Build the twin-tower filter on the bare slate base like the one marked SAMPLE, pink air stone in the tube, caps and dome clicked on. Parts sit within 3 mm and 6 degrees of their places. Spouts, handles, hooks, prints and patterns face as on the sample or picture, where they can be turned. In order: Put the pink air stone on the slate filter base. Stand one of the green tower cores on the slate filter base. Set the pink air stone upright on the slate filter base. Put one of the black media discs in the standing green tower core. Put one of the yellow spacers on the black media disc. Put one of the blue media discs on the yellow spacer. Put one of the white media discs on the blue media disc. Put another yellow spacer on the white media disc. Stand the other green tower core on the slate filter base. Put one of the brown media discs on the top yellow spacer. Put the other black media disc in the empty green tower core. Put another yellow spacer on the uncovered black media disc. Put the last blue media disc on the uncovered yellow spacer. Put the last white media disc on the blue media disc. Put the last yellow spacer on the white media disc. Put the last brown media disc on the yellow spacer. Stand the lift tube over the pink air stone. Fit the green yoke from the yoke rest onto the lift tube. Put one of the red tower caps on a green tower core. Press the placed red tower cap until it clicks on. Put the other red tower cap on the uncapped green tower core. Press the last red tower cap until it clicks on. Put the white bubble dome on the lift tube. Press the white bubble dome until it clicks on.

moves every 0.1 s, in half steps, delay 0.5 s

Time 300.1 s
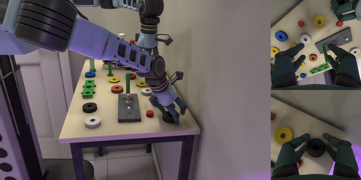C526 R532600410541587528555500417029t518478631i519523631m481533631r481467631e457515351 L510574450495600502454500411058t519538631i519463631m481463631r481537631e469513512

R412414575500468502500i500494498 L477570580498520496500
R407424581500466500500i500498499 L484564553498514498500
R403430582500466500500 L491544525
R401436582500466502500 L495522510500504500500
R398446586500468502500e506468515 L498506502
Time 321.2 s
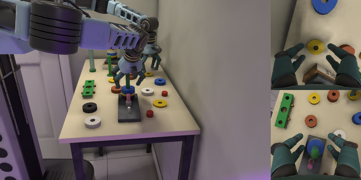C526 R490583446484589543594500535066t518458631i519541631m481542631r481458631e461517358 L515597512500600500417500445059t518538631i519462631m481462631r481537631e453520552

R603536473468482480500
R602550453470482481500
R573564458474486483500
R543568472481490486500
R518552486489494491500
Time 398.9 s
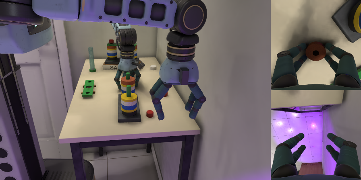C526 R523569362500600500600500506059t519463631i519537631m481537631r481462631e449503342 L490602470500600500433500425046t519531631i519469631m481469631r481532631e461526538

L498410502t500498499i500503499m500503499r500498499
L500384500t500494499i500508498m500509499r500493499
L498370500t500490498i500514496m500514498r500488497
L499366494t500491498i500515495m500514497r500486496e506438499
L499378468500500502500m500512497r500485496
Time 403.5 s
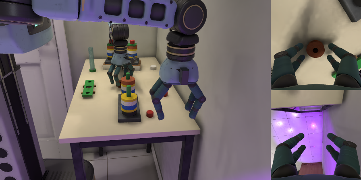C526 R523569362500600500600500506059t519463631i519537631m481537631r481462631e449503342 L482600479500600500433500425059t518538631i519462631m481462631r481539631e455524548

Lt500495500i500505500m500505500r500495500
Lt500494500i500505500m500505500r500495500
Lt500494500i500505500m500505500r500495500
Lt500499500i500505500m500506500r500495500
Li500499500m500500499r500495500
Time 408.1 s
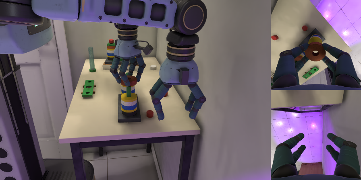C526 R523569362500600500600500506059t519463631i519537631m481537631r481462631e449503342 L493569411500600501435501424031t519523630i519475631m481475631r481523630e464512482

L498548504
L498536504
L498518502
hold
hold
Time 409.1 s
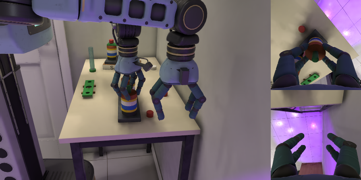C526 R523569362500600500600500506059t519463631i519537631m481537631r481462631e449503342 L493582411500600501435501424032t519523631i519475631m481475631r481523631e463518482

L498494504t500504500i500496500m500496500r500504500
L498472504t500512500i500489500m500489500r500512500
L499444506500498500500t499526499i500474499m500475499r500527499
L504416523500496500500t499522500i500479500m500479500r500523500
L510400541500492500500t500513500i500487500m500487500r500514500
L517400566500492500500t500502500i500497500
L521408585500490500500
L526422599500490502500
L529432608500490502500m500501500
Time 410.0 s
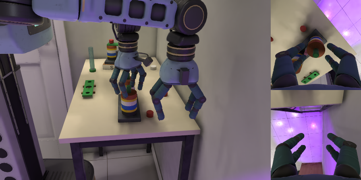C526 R523569362500600500600500506059t519463631i519537631m481537631r481462631e449503342 L493575412500600500435501424075t519546631i519455631m481455631r481544631e464514483

L530438612500490502500
L532442614502490500500
L532446616502490500500
L530456614502492500500
L524480593500494502500
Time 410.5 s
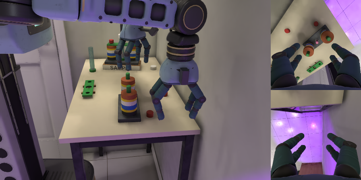C526 R523569362500600500600500506059t519463631i519537631m481537631r481462631e449503342 L498556429500600500441500420080t519548631i519451631m481451631r481549631e468506500

L515504568500494502500
L508514537
L502510516502498500500
hold
hold
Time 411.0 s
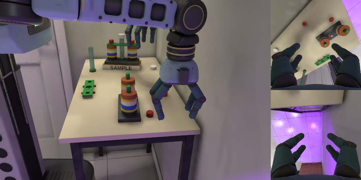C526 R523569362500600500600500506059t519463631i519537631m481537631r481462631e449503342 L505546452501600500446500416080t519548631i519451631m481452631r481549631e468502518

hold
hold
hold
R481490528500502500500t499494500i500506500m500506500r500494500
R464484554500506500500
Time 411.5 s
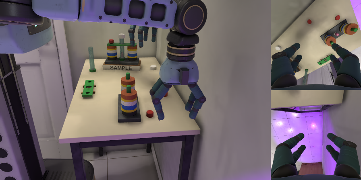C526 R523569362500600500600500506059t519463631i519537631m481537631r481462631e449503342 L506548456500600500447500415080t519548631i519451631m481452631r481549631e467503522

R442474586500508500500m500505500r500495500
R430470605500510500500
R423466616500512500500
R423466620500512500500
R421466620502512502500e507474513
R421466620502512502500
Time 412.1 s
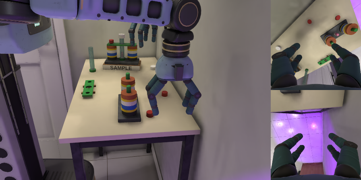C526 R519567369500600500600500504069t518457631i519542631m481542631r481458631e447502341 L506548456500600500447500415080t519548631i519451631m481452631r481549631e467503522

R421466620502512502500
R421466620502512502500
R421466620502512502500
R421468620502512502500e533468552
R421468622502512502500
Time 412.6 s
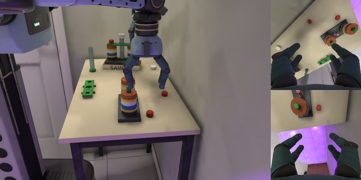C526 R503560393501600500600499495070t518457631i519543631m481543631r481457631e447497341 L506548456500600500447500415080t519548631i519451631m481452631r481549631e467503521

R421468622500512500500
R421466620500512500500
R421466620502512500500
R419466620502512502500e528462592 L498500502
R419468620502512502500e523462601
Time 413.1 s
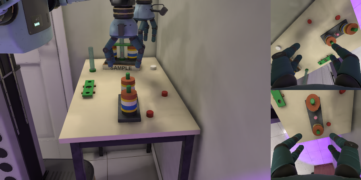C526 R487554418500600500599500486070t518457631i519543631m481543631r481457631e452491350 L506548456500600500447500415080t519548631i519451631m481452631r481549631e467503521

R421472622502512502500e519464607
R423480618502512500500
R435500598502510500500
R452518569502508500500
R472522539
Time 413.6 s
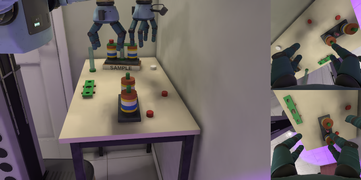C526 R471547442500600499597499478070t518457631i519543631m481543631r481457631e459483368 L506548456500600500447500415080t519548631i519451631m481452631r481549631e467503521

hold
hold
hold
hold
hold
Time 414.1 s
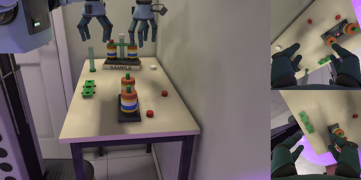C526 R459547461500600499596499471070t518457631i519543631m481543631r481457631e461479386 L506548457500600500447500415080t519548631i519451631m481452631r481549631e467503521

hold
hold
R498500498
hold
R498500498
R498500498
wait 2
B499498505
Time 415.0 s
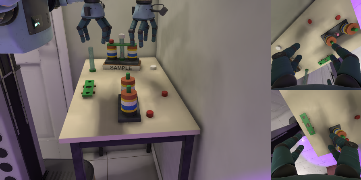C526 R459548462500600500596500471070t518457631i519543631m481543631r481457631e461480386 L506548457500600500447500415080t519548631i519451631m481452631r481549631e467503522

B495493516
B491488527
B491487528
B495492518
B498497514
R506502503500500502500 B498498524
B496497542
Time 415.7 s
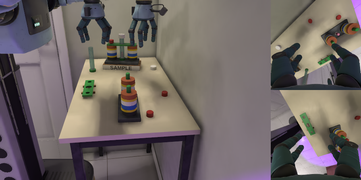C526 R458548462500600500596500474070t518457631i519543631m481543631r481457631e462480387 L505549459500600500450500414080t519548631i519451631m481452631r481549631e462503522

B495495556
B494494563
B494493562
B495494555
B497496541
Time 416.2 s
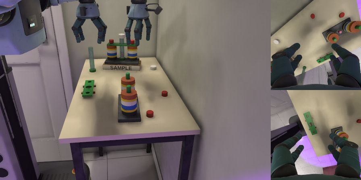C526 R454548465500600500598500482070t518457631i519543631m481543631r481457631e465480392 L502549465500600500458500409080t519548631i519451631m481452631r481549631e453503527

B498498522
hold
hold
hold
hold
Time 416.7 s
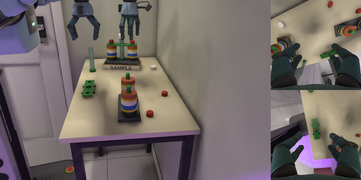C526 R445548476500600500600500503070t518457631i519543631m481543631r481457631e472480407 L491548487500600500477500403080t519548631i519451631m481452631r481549631e433503537

hold
R493510527504504500500 L506494521
R490520557510510499500 L514490542
R484534593516516500500 L525484571
R482542613520518498500 L532482592
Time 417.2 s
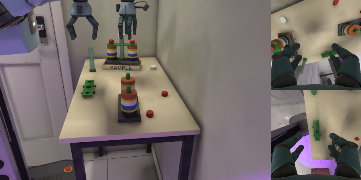C526 R444548478500600500600500506070t518457631i519543631m481543631r481457631e472480408 L490548489500600500480500402080t519548631i519451631m481452631r481549631e431503537

R481546625522520498500 L537484603
R480548629524522499500 L536492600
R480552627525522497500 L526510575
R479556620525520497500e453538583 L517526546
R484562595521516496500 L508524521
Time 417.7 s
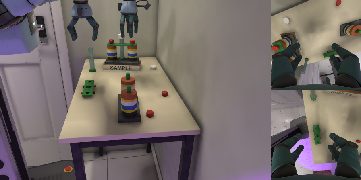C526 R442551488500600505600500500070t518457631i519543631m481543631r481457631e470483417 L493547497500600500479500402080t519548631i519451631m481452631r481549631e430502539

R487560563516512498500 L501514506
R493542531512508497500
R497522512
hold
hold
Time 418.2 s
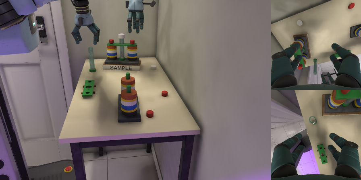C526 R439563515503598519599500484070t518457631i519543631m481543631r481457631e461490435 L499548514499600500480499402080t519548631i519451631m481452631r481549631e429504541

R498498498500500500500
R498498498
hold
hold
hold
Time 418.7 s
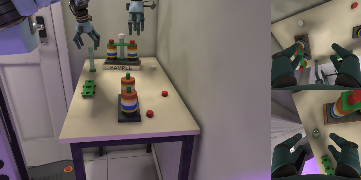C526 R438570521505597525598500480070t518457631i519543631m481543631r481457631e459493438 L500549514500600500480500402080t519548631i519451631m481452631r481549631e429504541

R500500496 L499498494
hold
L499498494
R498498496
hold
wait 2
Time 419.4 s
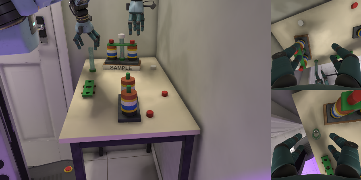C526 R438570521505597525598500480070t518457631i519543631m481543631r481457631e460493438 L500549514500600500480500402080t519548631i519451631m481452631r481549631e429504541

R500522496t500512500i500489500m500488500r500512500
R500544496
R498546496t500512500i500489500m500488500r500512500
R498530496t500512500i500488500m500488500r500512500
Rt500512500i500488500m500488500r500512500
Rt500512500i500487500m500488500r500513500
Rt500512500i500487500m500487500r500513500
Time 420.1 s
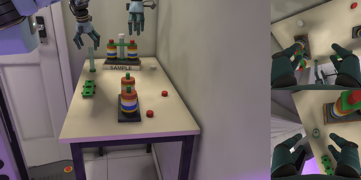C526 R438571521505597525598500480061t518462631i519539632m481539631r481461631e460494439 L500549514500600500480500402080t519548631i519451631m481452631r481549631e429504541

Rt500511500i500487500m500488500r500512500
Rt500506497i500489496m500490496r500510496
R500496498t500514493i500475488m500480489r500521489
R505476492500504500500t500522487i500463477m500471480r500529480
R516454484500508500500t500523488m500475484
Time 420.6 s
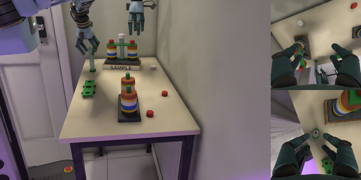C526 R438576520505597525598500480026t518480631i519522632m481521631r481479631e460496439 L500549514500600500480500402080t519548631i519451631m481452631r481549631e429504541

R544438461502516500500t500525488i500463478m500477486r500523486
R573434439500522500500r500522486
R595440422500528500500
R603446417500530500500
R606450413500530500500
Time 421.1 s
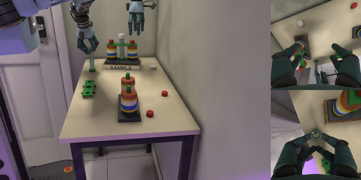C526 R438575520505597525598500479018t518483630i519518631m481505626r481495626e460494438 L500549514500600500480500402080t519548631i519451631m481452631r481549631e429504541

R606452413498530500500e532468407
R602452410498530500500e526470406
R601452406498530500500e520474404
R591452399498530500500e515478399
R582452390498530500500e507478394
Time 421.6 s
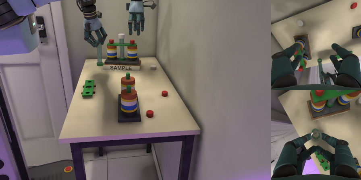C526 R455562507510596525593500462018t518484630i519518631m481505627r481495626e470486421 L500549514500600500480500402080t519548631i519451631m481452631r481549631e429504541

R565450382498530500500
R550450375498530500500
R532450369498530500500
R521452363498532500500
R513454363498532500500
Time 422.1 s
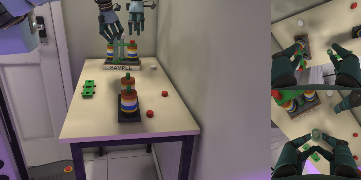C526 R476552488514596522583500444018t518484630i519518631m481505627r481495626e474480399 L500549514500600500480500402080t519548631i519451631m481452631r481549631e429504541

R507456362498532500500e459504379
R505458362498530500500e451514378
R503466362498530500500e446526382
R502494365498530502500e449546390
R501528377498530502500
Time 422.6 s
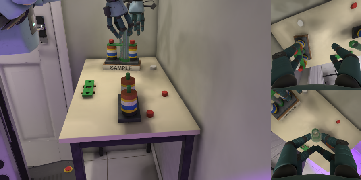C526 R486542461519596519568501427018t518484630i519518631m481505627r481495626e470477373 L500549514500600500480500402080t519548631i519451631m481452631r481549631e429504541

R501574414498530502500
R499608454496530502500
R498614484496526500500
R496598498498520500500
R496562502e517522510
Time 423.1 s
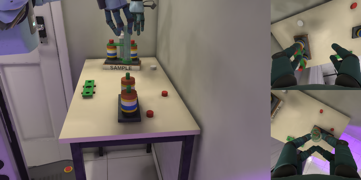C526 R487536433523596515551501414018t518484630i519518631m481505627r481495627e460484347 L500549514500600500480500402080t519548631i519451631m481452631r481549631e429504541

R496530500500506500500e511516507
R496508500
Ri500462477
hold
hold
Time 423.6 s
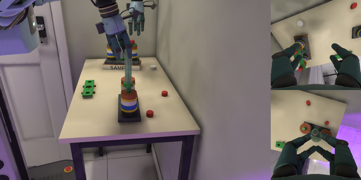C526 R488556424524597509534500406018t518484630i519518631m481505627r481495627e461492345 L500549514500600500480500402080t519548631i519451631m481452631r481549631e429504541

hold
hold
R498498504
hold
hold
hold
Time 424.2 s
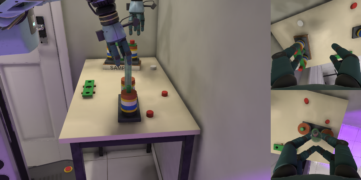C526 R487559424524597509533500405018t518484630i519518631m481505627r481495627e462493345 L500549514500600500480500402080t519548631i519451631m481452631r481549631e429504541

hold
R494508499496500498500
R494520501492500495500
R494544501
R496560502e521524514
R496558500e515530506
R496544500
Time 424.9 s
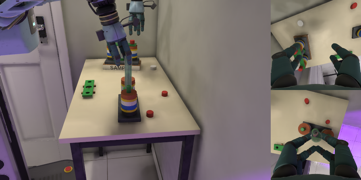C526 R487558425524597508533500405018t518484630i519518631m481505627r481495627e462493346 L500549514500600500480500402080t519548631i519451631m481452631r481549631e429504541

R496524500
hold
R498504500t501524489
hold
hold
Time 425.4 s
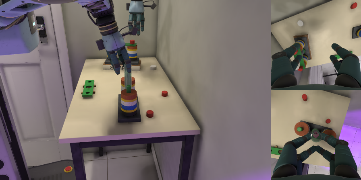C526 R487568425526596505533496406018t518484630i519518631m481505627r481495627e465496348 L500549514500600500480500402080t519548631i519451631m481452631r481549631e429504541

hold
R498508500
R498514500
R498524500
R498528500
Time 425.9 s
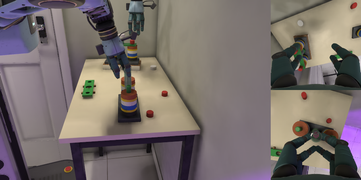C526 R487570425527596505533496406018t519484630i519518631m481505627r481495627e466497348 L500549514500600500480500402080t519548631i519451631m481452631r481549631e429504541

R498524500
hold
hold
hold
hold
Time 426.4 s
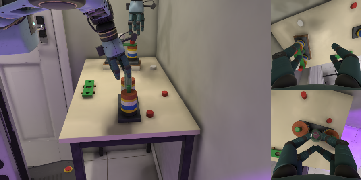C526 R487572425527596505533496406018t519484630i519518631m481505627r481495627e466498349 L500549514500600500480500402080t519548631i519451631m481452631r481549631e429504541

R498504500t500512496i500479491m500488494r500512494 L515512514499492494500
R498500500t500499500i500499500m500501500r500501500 L531528525497484488500
R498498500t500498500i500502500m500502500r500498500 L548556541496476479500
R500494500t500496500i500504500m500504500r500496500 L557580546497470474500
R498472500t500490500i500510499m500514501r500486501 L561596551499466470500
R498442500500498500500t499475500i500522499m500527503r500472503 L561604551501464468500
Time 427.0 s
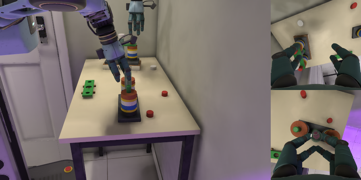C526 R487573425527596506532496405018t519484630i519518631m481505627r481495627e466498349 L500549514500600500480500402080t519548631i519451631m481452631r481549631e429504541

R494418503500490502500t499482501i500517500m500527504r500473504 L561606551501464468500
R487412509498478504500i500511500r500480503 L559608551503464468500
R473434525497468506500i500503500m500511501r500489501 L557610546505464468500
R457464542497460508500e513470528 L554610544505466468500
R448496553497456510500m500503500 L541600535507472473500
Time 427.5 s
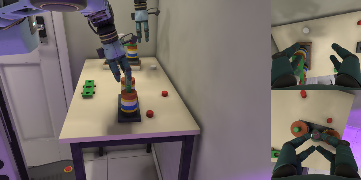C526 R487571425526596505533496406033t519476630i519525631m481513628r481487628e465497348 L511563522515599500499500400080t519548631i519451631m481452631r481549631e428512542

R444518556495454510500r500498500 L528582523504480478500
R444534554495454508500 L513552509503488486500
R444544552495454508500m500501500 L504526502
R446546553495456508500
R446548551495456508500
